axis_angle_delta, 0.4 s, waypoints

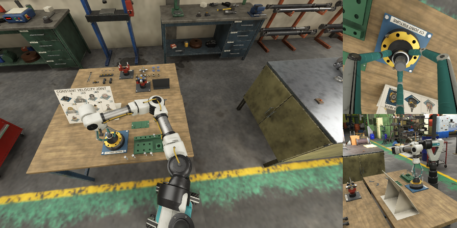R 570 -344 127, -1 0 -100, 98 20 -1, 48, tips 0 -29 199, 27 15 199, -26 16 199. Base. Head -76 56. Camera 50 -78 987, 13 -54 -83, -97 -24 0

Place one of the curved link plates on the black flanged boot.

position: 0.0 0.0 1.2; gripper: 5.7; thumb: 0.0 -0.6 0.0; index: 0.4 0.3 0.0; middle: -0.5 0.2 0.0
base: 0.0 0.0 0.0
